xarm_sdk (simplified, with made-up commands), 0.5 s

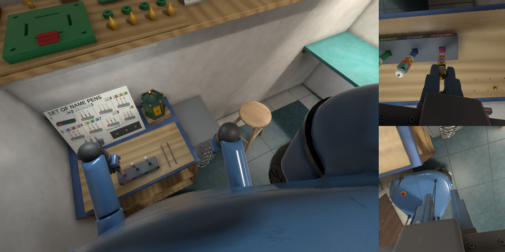R 312 -250 199, 10 0 -100, 0 -100 0, 28. L 401 227 172, 0 0 -100, 17 99 0, 12. Base. Camera 92 -24 927, 47 -18 -87, -35 -94 0
right.set_servo_cartesian([311.7, -249.7, 198.5, -180.0, -5.6, -0.1])
right.set_gripper_position(250)
left.set_servo_cartesian([401.4, 227.2, 171.8, -179.8, -0.1, 170.3])
left.set_gripper_position(107)
base.move(0.0, 0.0, 0.0)

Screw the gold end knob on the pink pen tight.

left.set_servo_cartesian([401.4, 226.6, 171.1, -179.9, -0.2, 134.6])
left.set_gripper_position(80)
base.move(-0.1, 0.1, 0.0)
